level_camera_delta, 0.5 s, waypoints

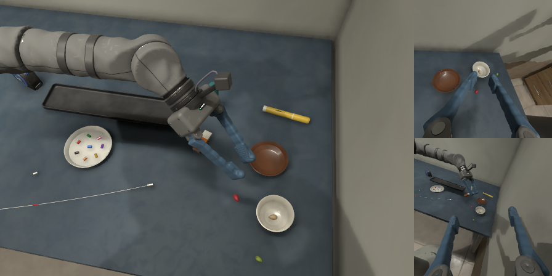R 109 387 -87, 1 42 91, 92 -35 15, 124. L 48 565 265, 62 61 -50, -51 -18 -84, 30. Camera 707, -3 87 50, 100 3 0

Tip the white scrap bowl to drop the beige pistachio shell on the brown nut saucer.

R500500500500500500500 L550556472501506507500
